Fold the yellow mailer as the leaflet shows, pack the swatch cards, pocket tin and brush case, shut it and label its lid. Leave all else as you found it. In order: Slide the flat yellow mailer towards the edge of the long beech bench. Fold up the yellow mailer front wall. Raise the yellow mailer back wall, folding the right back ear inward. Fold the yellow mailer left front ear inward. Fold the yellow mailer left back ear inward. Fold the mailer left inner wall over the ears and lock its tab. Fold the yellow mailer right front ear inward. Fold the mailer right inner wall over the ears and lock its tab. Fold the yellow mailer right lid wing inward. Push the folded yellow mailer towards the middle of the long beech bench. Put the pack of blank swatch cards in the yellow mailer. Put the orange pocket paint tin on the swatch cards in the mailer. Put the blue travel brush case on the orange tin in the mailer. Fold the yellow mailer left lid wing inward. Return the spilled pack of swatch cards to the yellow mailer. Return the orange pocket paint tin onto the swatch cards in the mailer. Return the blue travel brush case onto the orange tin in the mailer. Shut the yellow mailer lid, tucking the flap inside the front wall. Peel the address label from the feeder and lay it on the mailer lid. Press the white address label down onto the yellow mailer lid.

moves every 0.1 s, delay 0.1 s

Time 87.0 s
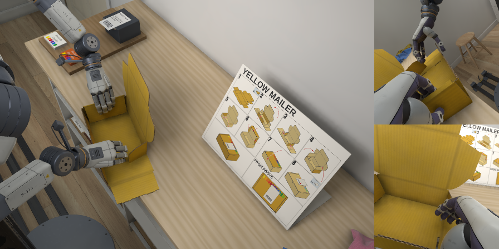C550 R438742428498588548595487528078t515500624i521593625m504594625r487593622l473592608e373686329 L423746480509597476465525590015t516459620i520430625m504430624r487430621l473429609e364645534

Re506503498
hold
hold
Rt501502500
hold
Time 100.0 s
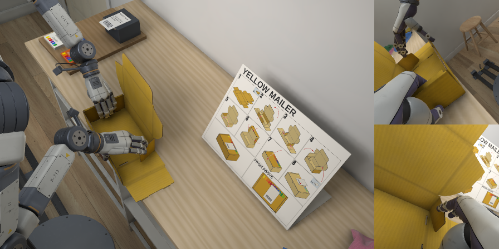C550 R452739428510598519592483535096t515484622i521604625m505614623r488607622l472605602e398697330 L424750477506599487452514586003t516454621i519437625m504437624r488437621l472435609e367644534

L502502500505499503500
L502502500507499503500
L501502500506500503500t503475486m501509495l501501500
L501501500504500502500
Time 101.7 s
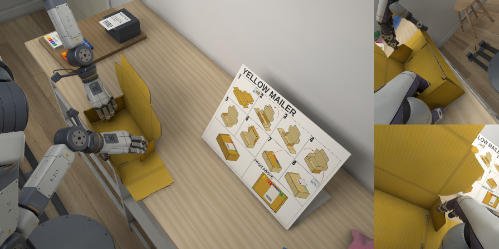C550 R452739428510598519592483535096t516485622i521604625m505614623r488607622l472605602e398697330 L424752477504600508447495585004t515456622i519439624m504438623r488437621l473437609e383635530

Rt500505502
Rt500506502 L500505502501500500500
hold
hold
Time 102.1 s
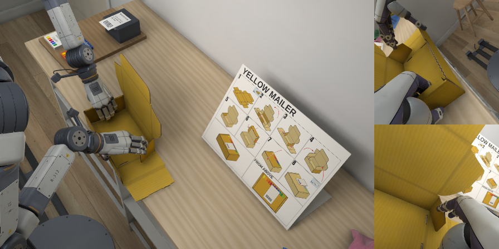C550 R452739427510598519592483535096t516487623i521604625m505614623r488607622l472605602e398698330 L424752477503599510447494585004t515456622i520439624m504438623r488438621l473438609e383635530

Rt499503501
hold
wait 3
Lt503475487i500519493m500509496l500501500e496505501
hold
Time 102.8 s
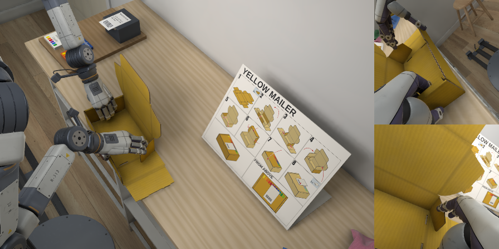C550 R452739427510598519592484535096t516487623i521604625m505614623r488607622l472605602e398698330 L424752477504599510447494585004t515457622i520439624m504438623r488438621l473438609e383635530

hold
Le495507501
hold
Le492508502
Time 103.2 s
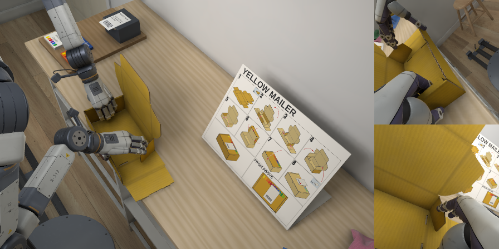C550 R452739427510598519592484535096t516487623i521604625m505614623r488607622l472605602e398698330 L424752477503599510447494585004t516457622i522439624m504438623r488438620l473438609e382635530

hold
Le491509502
hold
Le486512503
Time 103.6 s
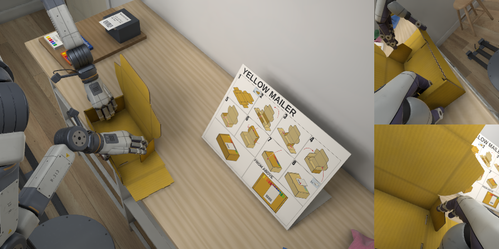C550 R452739427510598519592484535096t516487623i521604625m505614623r488607622l472605602e398698330 L424752477504599510447494585004t516457622i522439624m504438623r488438620l473438609e380637531

Le482516503
Le478520503
Le475521503
Lr500504498l501502500e473525501
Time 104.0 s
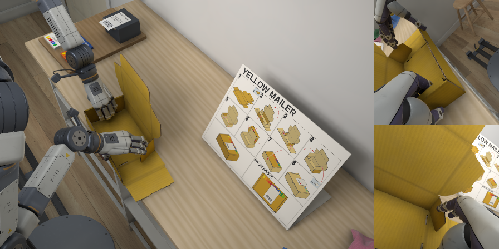C550 R452739427510598519592484535096t516487623i521604625m505614623r488607622l472605602e398697330 L424752477503599510447494585004t516457622i522439624m504438623r488438620l473438609e374641532

Le471526500
Le470527498
L499505502501500500500e473526496
L499506501504500502500e485520495
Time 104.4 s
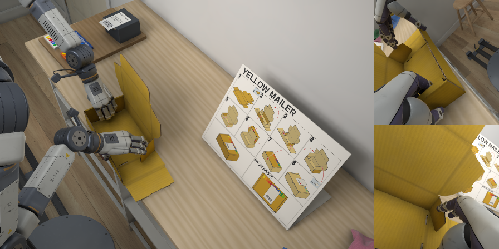C550 R452739427510598519592484535096t516487623i521604625m505614623r488607622l472605602e398698330 L424752477503599510447494585004t516457622i522439624m504438623r488438620l474439609e363650533

L500507500507500504500
L500507500509500505500m501509495l500500499
L500508500509500506500i498518493r500503499l499499500
L500509500509500506500
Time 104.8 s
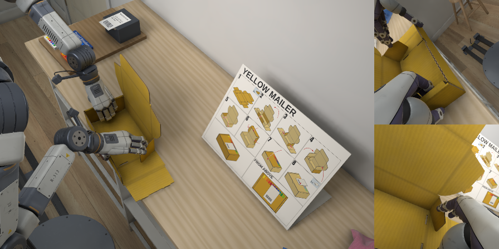C550 R452739427510598519592484535096t516487623i521604625m505614623r488607622l472605602e398698330 L424752477499598518448484584004t516458623i522440624m504439622r488439619l474440608e361654531

L500509501509500505500
L500509502507500504500t505467480i500516494m500504500r500500501l500501500
hold
hold
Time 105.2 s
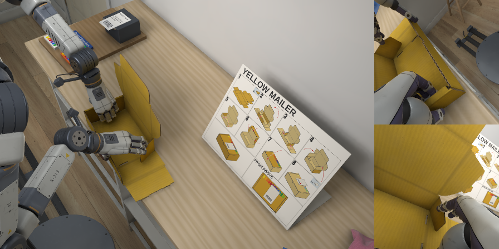C550 R452739427510598519592484535096t516487623i521604625m505614623r488607622l472605602e398698330 L424752476493596527449474582004t516459623i521441623m505440622r488440620l473439609e365656530

Lr500502500l500499500
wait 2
L499505501t502480491i499509497m500502499r500501500
L500502500500500501500t500498499i500501500m500501500r500499500l500501500
L501501499t500502500i500498500m500498500r500498500l500499500
